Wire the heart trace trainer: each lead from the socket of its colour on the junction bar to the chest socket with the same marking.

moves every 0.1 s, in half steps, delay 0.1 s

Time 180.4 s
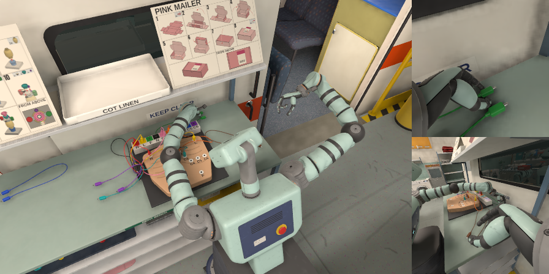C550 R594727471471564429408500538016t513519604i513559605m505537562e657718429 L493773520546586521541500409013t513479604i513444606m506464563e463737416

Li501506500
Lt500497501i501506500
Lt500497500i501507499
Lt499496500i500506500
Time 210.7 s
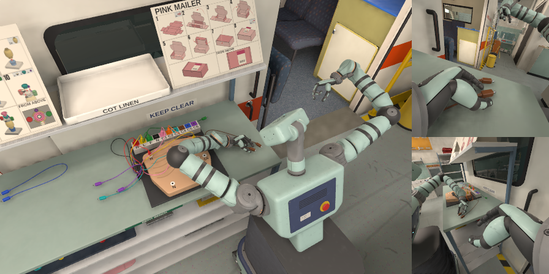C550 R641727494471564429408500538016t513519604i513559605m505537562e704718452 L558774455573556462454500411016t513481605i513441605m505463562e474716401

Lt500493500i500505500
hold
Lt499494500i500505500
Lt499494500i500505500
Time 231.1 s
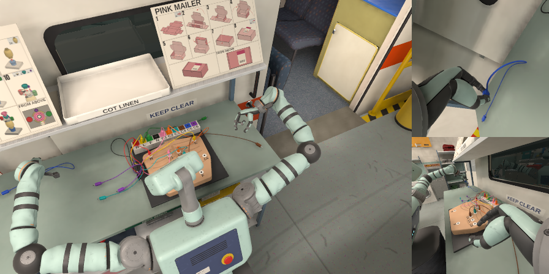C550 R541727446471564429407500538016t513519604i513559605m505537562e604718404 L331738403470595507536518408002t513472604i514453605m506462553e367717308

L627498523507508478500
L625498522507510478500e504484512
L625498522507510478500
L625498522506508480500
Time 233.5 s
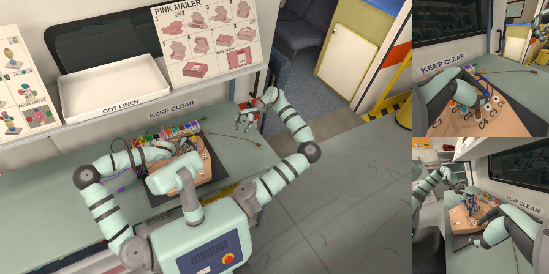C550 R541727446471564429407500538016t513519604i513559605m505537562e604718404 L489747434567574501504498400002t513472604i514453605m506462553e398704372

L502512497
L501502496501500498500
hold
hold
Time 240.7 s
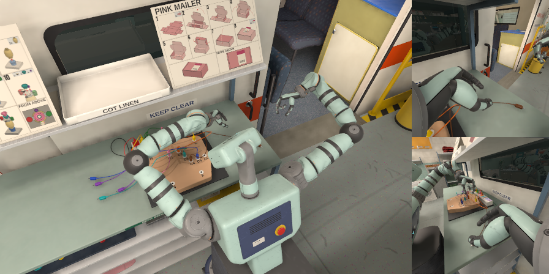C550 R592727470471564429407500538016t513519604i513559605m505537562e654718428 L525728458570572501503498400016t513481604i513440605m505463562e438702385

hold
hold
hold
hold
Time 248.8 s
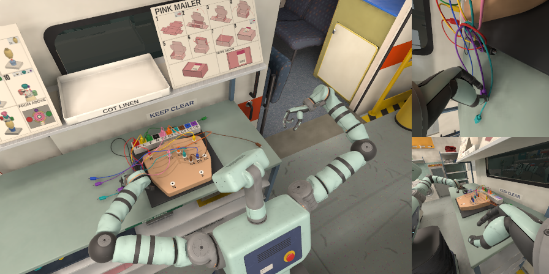C550 R596727447471564429407500538016t513519604i513559605m505537562e659718406 L406773401451585479539500408000t510470604i513450605m505463559e420719317

Lt504483494i503517493m500500497
Lt504480492i502519491
Lt505480492i498520491m500500498
Lt506477490i502523489m500500498
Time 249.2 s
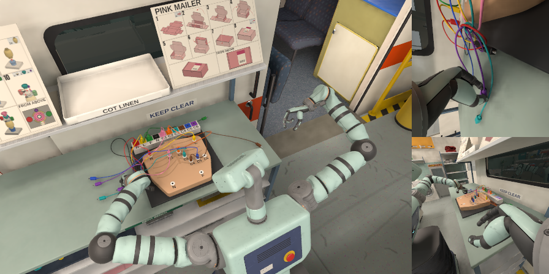C550 R596727447471564429407500538016t513519604i513559605m505537562e659718406 L406773401450585480538500408000t509469604i516451606m505463556e420719316

Lm500500498
L498500496m500500498
L481490489t508477490m500499498
L459476479t508479492i503521491
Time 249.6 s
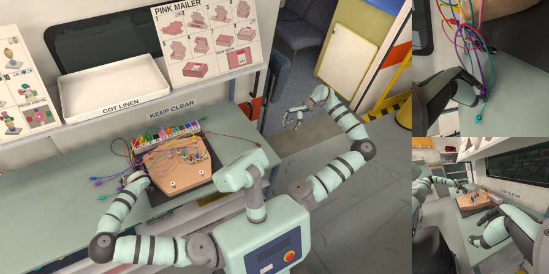C550 R596727448471564429407500538016t513519604i513559605m505537562e659718406 L405773400451585480538500407000t507469604i514451605m505463554e420719316

L431458466t507486495i501514494
L411444457t507488496i501513495
L404436452501500498500t507485495i503515494
L410430458502502497500t505482494i503517493
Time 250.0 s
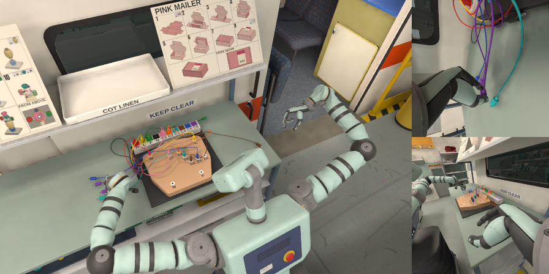C550 R596727447471564429407500538016t513519604i513559605m505537562e659718406 L389764393451585480538500407002t510471604i513451606m505462553e421721307

L451414484508506488500t503480492i503519491
L502402511515512478500t503478491i504522490
L549414535516516472500t503476490i503523489
L581438548516516470500t506477490
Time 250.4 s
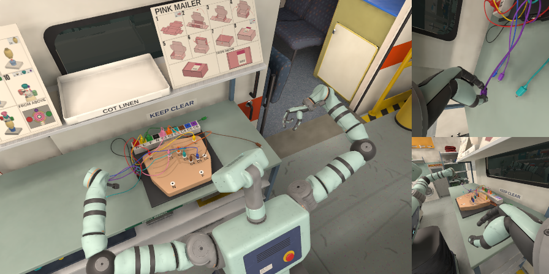C550 R596727447471564429407500538016t513519604i513559605m505537562e659718406 L383746392461592490532503405000t507469604i517452605m505462553e422721303

L598460554514516468500e502478530
L606476554512514467500t510478491e503476531
L610486552511512469500e502478533
L612494549508512470500e501482534
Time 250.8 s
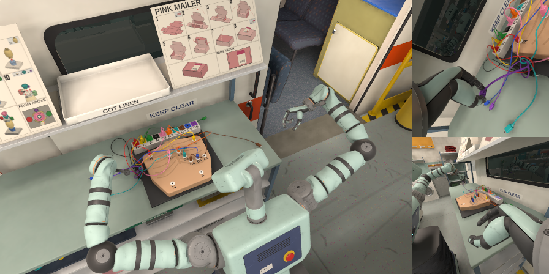C550 R596727447471564429407500538016t513519604i513559605m505537562e659718406 L405738405484599503522506403000t504468603i515453605m505462553e422716309

L613496547506512470500t512478491e503480538
L613498547506510470500e505478542
L614500546506510470500
L615500544503510471500
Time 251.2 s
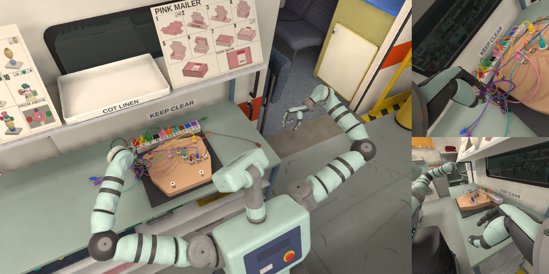C550 R596727447471564429407500538016t513519604i513559605m505537562e659718406 L430738416506600508516507401000t505469603i515453605m505462553e423712316

L615502541501510469500
L615502541500508468500
L615502541500508468500
L616504539498508467500t513477491e517486564
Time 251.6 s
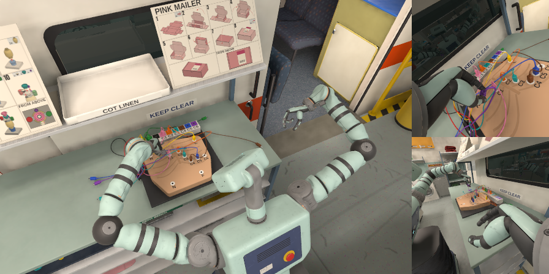C550 R596727447471564429407500538016t513519604i513559605m505537562e659718406 L455738425528596507510504401000t505469603i515453605m505462553e424708327

L618506536496508463500e519488566
L616508535494510459500e518498570
L616514532491510456500
L610524526488508453500
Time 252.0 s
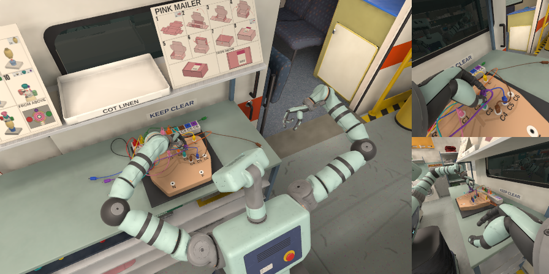C550 R596727447471564429407500538016t513519604i513559605m505537562e659718406 L485739435557582499502497400000t505469604i515452605m505462553e429706344

L585544517486506459500t509477490
L555562508489506471500
L528554502495504482500
L511532498498500492500t510480493i502520491
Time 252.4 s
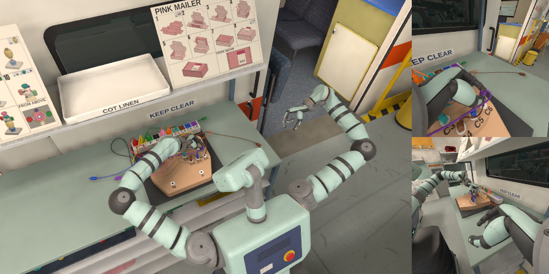C550 R596727448471564429407500538016t513519604i513559605m505537562e659718406 L498749437573568490497489401000t504468603i515453605m505462553e430712352

L503514495t510487497i500513495
Lt510490498i500510496
hold
Li502511496
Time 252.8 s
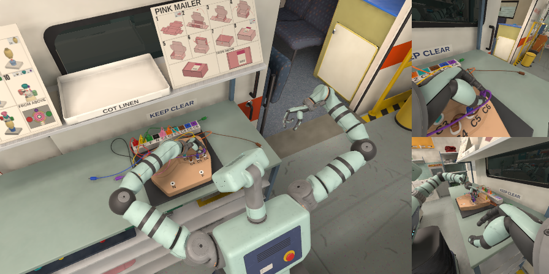C550 R596727447471564429407500538016t513519604i513559605m505537562e659718406 L499752437574566490497489401001t506471604i513452605m505462553e429715354

hold
hold
hold
hold
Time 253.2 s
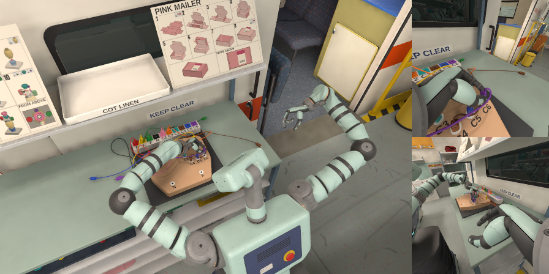C550 R596727448471564429407500538016t513519604i513559605m505537562e659718406 L499752437574566490497489401002t508471605i514452606m505462553e429715354

hold
hold
hold
L489500502488500504500
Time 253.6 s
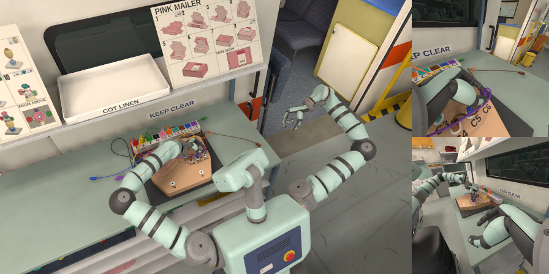C550 R596727448471564429407500538016t513519604i513559605m505537562e659718406 L499752437574566490497489401002t508471605i514451606m505462553e429715354

L481502507478500507500t506485496i502513496
L487506505485500504500
L496510499i502513495
L498510496t505485495i501514494
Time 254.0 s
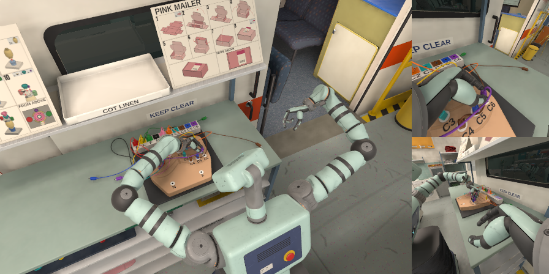C550 R596727448471564429407500538016t513519604i513559605m505537562e659718406 L496753439572567483497478402001t509470605i514451606m505462553e431715356

L501508496
L509504490
L517500482
L522496478500500500500
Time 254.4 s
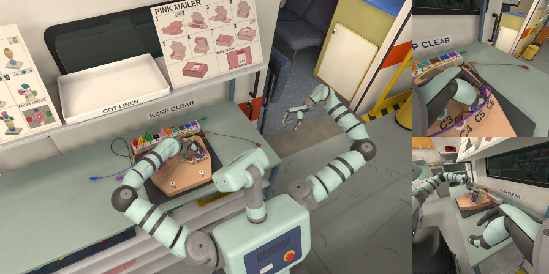C550 R596727448471564429407500538016t513519604i513559605m505537562e659718406 L498755437572567483497478402002t509471605i513451606m505462553e430715356

L522496478
L522496478
L521496480
L513496487
